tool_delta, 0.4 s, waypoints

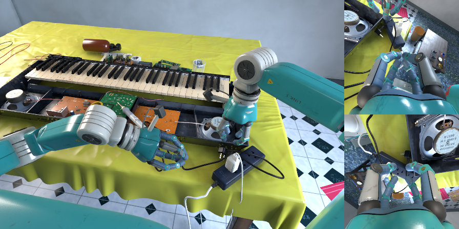R 172 442 416, -4 100 -2, 93 5 36, 31, tips 0 -23 123, 21 0 123, 0 21 123, -21 0 123. L 29 441 340, 87 50 -1, 45 -79 -43, 8, tips 0 11 123, 10 0 123, 0 -10 123, -10 0 123. Camera 559, 1 66 75, 100 -2 0

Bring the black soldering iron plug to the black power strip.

R490540500521519494478t500512495i485500493m500485493r515500493 L500500501500500500499t500501500i499500500m500500500r501500500
